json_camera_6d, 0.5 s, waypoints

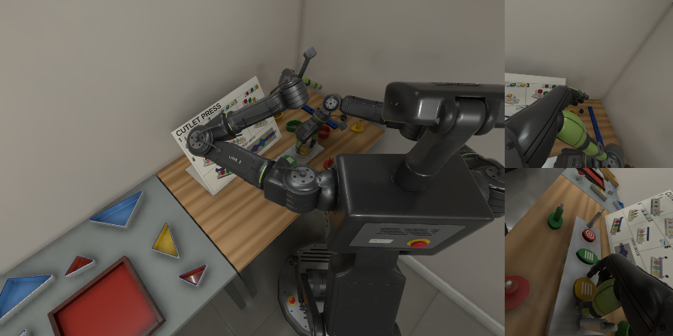R 224 -86 1085, 6 57 82, -90 38 -20, 33, tips 16 14 125, 16 79 126, 6 44 69, -10 40 61, -21 40 55. L 174 -296 849, 66 -17 73, 68 54 -49, 96, tips 15 12 123, 21 -106 124, 4 -106 125, -13 -107 122, -28 -104 102. Base. Camera 886, -6 -58 -81
{"right": {"position": [0.224, -0.086, 1.085], "rotation": [0.422, 0.729, -0.539, -0.905, 0.377, -0.200], "gripper": 0.033, "thumb": [0.016, 0.014, 0.125], "index": [0.016, 0.079, 0.126], "middle": [0.006, 0.044, 0.069], "ring": [-0.010, 0.040, 0.061], "little": [-0.021, 0.040, 0.055]}, "left": {"position": [0.174, -0.296, 0.849], "rotation": [0.310, -0.822, -0.478, 0.681, 0.542, -0.492], "gripper": 0.096, "thumb": [0.015, 0.012, 0.123], "index": [0.021, -0.106, 0.124], "middle": [0.004, -0.106, 0.125], "ring": [-0.013, -0.107, 0.122], "little": [-0.028, -0.104, 0.102]}, "base": [0.000, 0.000, 0.000]}

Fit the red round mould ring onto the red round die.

{"right": {"position": [0.239, -0.131, 1.051], "rotation": [0.177, 0.725, -0.666, -0.981, 0.182, -0.062], "gripper": 0.049, "thumb": [0.014, 0.003, 0.124], "index": [0.015, 0.091, 0.125], "middle": [0.006, 0.044, 0.074], "ring": [-0.010, 0.040, 0.065], "little": [-0.021, 0.040, 0.059]}, "left": {"position": [0.174, -0.296, 0.849], "rotation": [0.311, -0.821, -0.478, 0.681, 0.543, -0.490], "gripper": 0.096, "thumb": [0.015, 0.012, 0.123], "index": [0.021, -0.106, 0.124], "middle": [0.004, -0.106, 0.125], "ring": [-0.013, -0.107, 0.122], "little": [-0.028, -0.104, 0.102]}, "base": [0.000, 0.000, 0.000]}
